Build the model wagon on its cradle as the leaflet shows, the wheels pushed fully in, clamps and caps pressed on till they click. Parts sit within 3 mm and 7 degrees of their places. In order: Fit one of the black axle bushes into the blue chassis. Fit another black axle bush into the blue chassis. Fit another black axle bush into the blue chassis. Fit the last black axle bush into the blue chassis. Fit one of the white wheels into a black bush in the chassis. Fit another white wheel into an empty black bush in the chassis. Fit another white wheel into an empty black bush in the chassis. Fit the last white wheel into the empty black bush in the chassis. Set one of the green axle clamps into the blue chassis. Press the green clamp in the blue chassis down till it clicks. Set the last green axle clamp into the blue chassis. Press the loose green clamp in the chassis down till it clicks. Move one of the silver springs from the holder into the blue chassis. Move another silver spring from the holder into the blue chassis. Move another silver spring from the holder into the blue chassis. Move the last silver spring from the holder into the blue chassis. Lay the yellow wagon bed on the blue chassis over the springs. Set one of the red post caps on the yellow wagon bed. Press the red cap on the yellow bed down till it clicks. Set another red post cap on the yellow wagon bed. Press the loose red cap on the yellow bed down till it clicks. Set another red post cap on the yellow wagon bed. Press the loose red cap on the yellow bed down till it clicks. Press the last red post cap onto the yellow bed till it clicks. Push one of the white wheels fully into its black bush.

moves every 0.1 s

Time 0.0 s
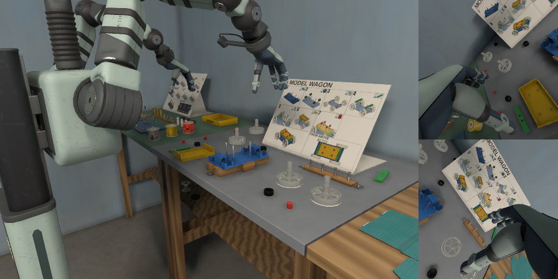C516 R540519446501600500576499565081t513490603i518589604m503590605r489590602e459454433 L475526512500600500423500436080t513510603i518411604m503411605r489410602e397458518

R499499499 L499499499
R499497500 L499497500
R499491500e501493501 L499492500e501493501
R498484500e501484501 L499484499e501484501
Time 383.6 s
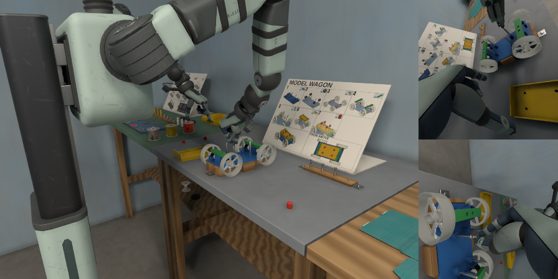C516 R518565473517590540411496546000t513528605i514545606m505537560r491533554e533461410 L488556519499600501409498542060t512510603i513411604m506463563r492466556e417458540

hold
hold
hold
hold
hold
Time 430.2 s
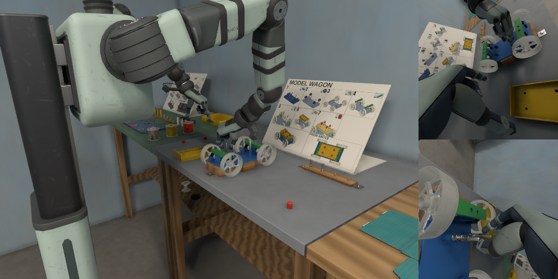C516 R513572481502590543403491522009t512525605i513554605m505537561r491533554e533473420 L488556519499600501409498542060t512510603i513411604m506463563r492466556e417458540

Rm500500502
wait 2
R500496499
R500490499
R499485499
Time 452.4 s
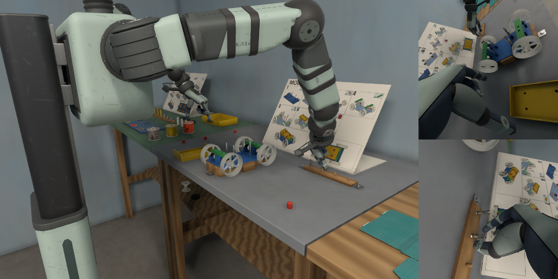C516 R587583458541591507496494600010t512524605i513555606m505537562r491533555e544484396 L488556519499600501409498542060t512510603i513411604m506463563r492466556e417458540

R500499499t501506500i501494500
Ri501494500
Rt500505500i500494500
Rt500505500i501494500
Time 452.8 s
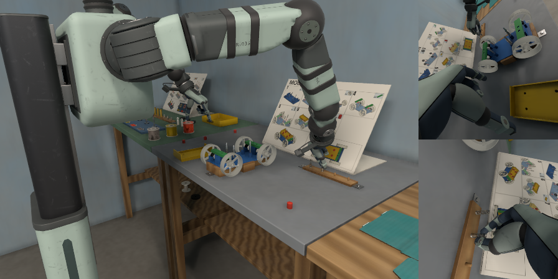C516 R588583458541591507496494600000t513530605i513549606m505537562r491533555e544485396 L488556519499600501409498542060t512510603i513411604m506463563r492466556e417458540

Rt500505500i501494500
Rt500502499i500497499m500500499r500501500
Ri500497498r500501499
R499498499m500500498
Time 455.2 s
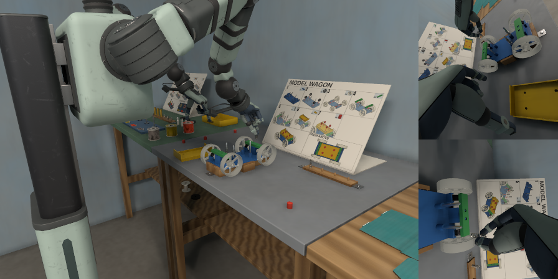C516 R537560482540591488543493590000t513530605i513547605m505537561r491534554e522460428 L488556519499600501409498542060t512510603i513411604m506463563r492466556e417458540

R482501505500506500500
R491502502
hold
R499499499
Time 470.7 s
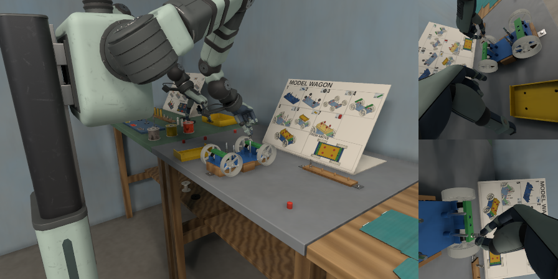C516 R534561483539591486546493589000t513530605i513547605m505537561r491534554e518462433 L488556519499600501409498542060t512511603i513411604m506463563r492466556e417458540

R499502499498500499500
R499505499497500499500
R500506499
R500505499
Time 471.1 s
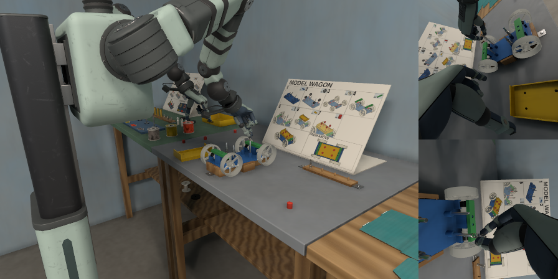C516 R534562483540590484546496589000t513530605i513547605m505537561r491534554e518463434 L488556519499600501409498542060t512511603i513411604m506463563r492466556e417458540

R500505498
R500504498
R499502499
R499501499
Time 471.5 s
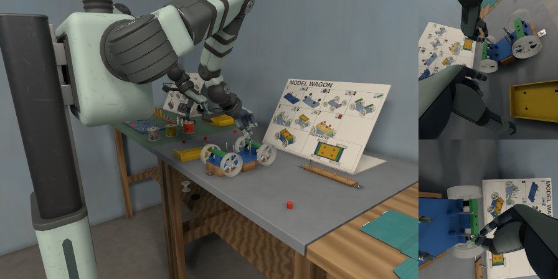C516 R534564483540590484546496589000t513530605i513547605m505537561r491534554e518464435 L488556519499600501409498542060t512511603i513411604m506463563r492466556e417458540

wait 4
R500499498
hold
R500499498
hold
hold
hold
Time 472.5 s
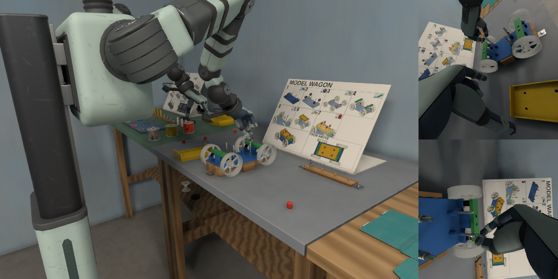C516 R534564483540590484546496589000t513530605i513547605m505537561r491534554e518465435 L488556519499600501409498542060t512511603i513411604m506463563r492466556e417458540

hold
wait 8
R500504498
R500509498
R499513499
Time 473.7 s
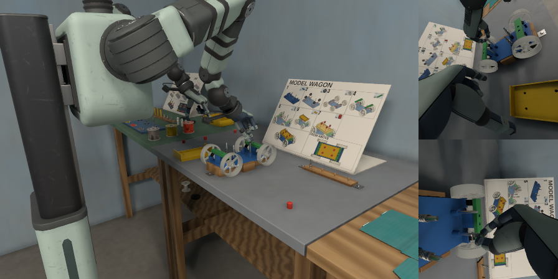C516 R534567483540590484546496589000t513530605i513548605m505537561r491534554e518466436 L488556519499600501409498542060t512511603i513411604m506463563r492466556e417458540

R500514499
R500512499
R499509498
hold
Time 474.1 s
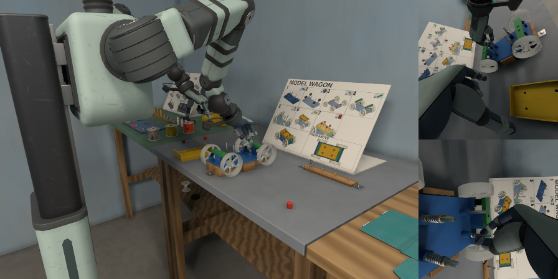C516 R534572483540590484546496589000t513530605i513548605m505537561r491534554e518470438 L488556519499600501409498542060t512511603i513411604m506463563r492466556e417458540

R500501499
hold
hold
hold
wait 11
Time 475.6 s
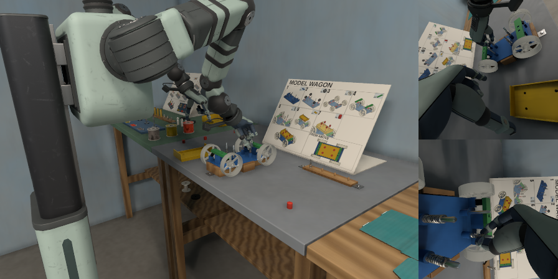C516 R534572483540590484546496589000t513530605i513548605m505537561r491534554e518471438 L488556519499600501409498542060t512511603i513411604m506463563r492466556e417458540

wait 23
Ri500498500r500500499
Rt500501500i500499500
Rt500499500i500500499r500500501
Ri500500499r500500501
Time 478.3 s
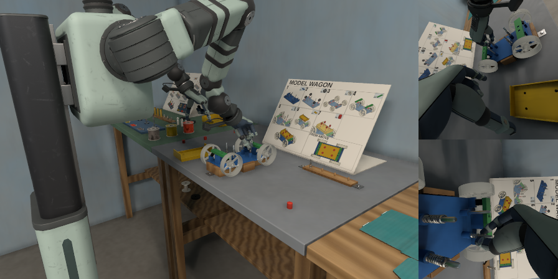C516 R534572483540590484546496589000t513529605i513548606m505537560r491534553e518471438 L488556519499600501409498542060t512511603i513411604m506463563r492466556e417458540

Rt500499500i500501500
Rt500499500i500502500
Rt500498500i500502500
Rt500495500i499506500
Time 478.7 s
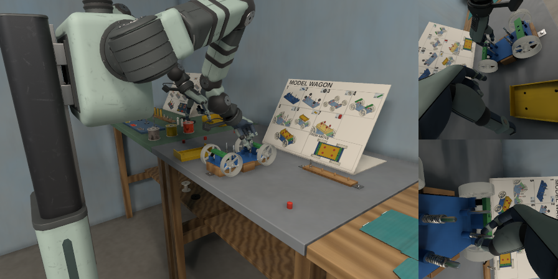C516 R534572483540590484546496589003t512528605i513549605m505537560r491534554e518471438 L488556519499600501409498542060t512511603i513411604m506463563r492466556e417458540

Rt500495500i499506500m500500501
Rr500500501
Rm500500502
hold
hold
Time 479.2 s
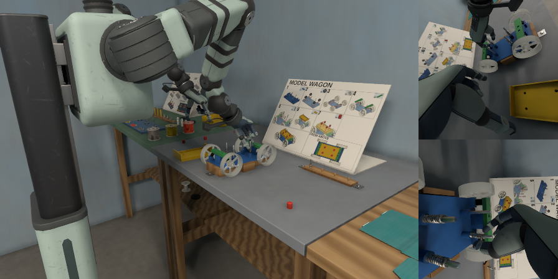C516 R534572483540590484546496589010t512523605i513555605m505537562r491534555e518471438 L488556519499600501409498542060t512511603i513411604m506463563r492466556e417458540

R500495498 L500497498
R500489498 L502493498499500499500
R499485499
R499485499 L501501499499500499500
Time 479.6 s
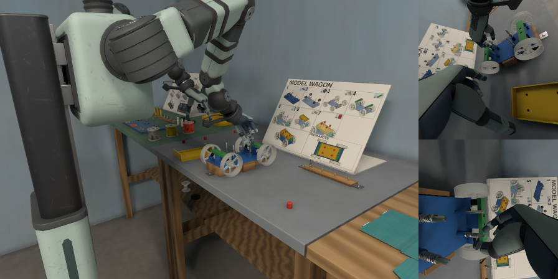C516 R534569483540590484546495589011t512523605i513555605m505537563r491534555e518468437 L489554519499600500409499542060t512510603i513411604m506463563r492466556e416457539

R509488496 L500504499
R525491492
R537496488e524498475 L500500498
R545500486501500501500
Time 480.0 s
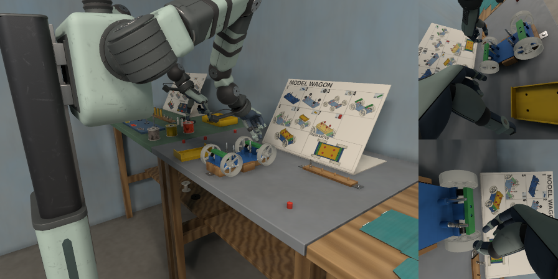C516 R543565480540590484546496589011t512523605i513555605m505537563r491534555e523464429 L489555519500600499409500542060t512511603i513411604m506463563r492466556e417458540

R548504485
R548507485501500500500
R547509485
R547511485501500500500
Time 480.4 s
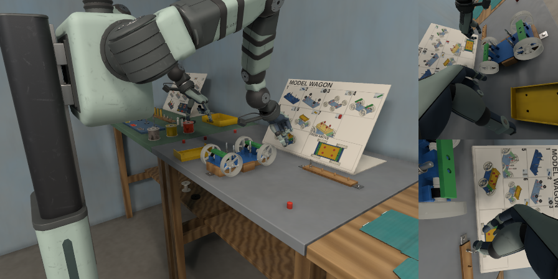C516 R564568473539591484546495589011t512523605i513555605m505537563r491534555e532467418 L489555519500600500409500542060t512510603i513411604m506463563r492466556e416459540

R543513487
R536516489501500500500
R525515492
R514514495
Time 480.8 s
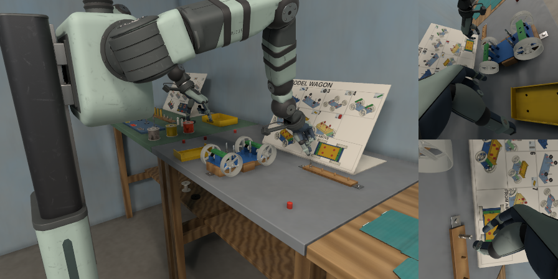C516 R580575468539591485546495588011t512523605i513555605m505537563r491534555e537474413 L489555519500600500409500542060t512510603i513411604m506463563r492466556e416459540

R505509497
hold
hold
hold
hold
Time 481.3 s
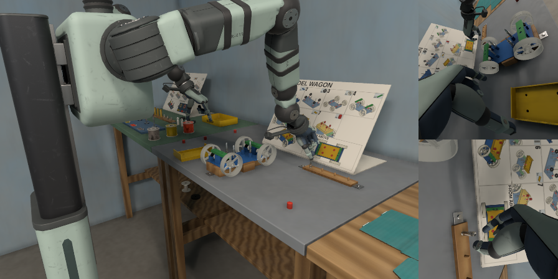C516 R582577467539591485546494588011t512523605i513555605m505537563r491534555e538476413 L489555519500600500409500542060t512510603i513411604m506463563r492466556e416458540

hold
R499500500
hold
hold
R500499499
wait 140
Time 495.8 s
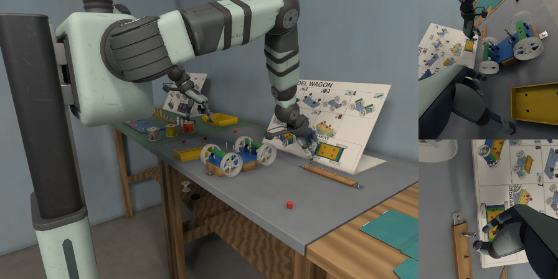C516 R582577467539591485546494588011t512523605i513555605m505537563r491534555e538476413 L489555519500600500409500542060t512511603i513411604m506463563r492466556e416458540

R499503499501499500500
R499507499
R499510498
R499510499
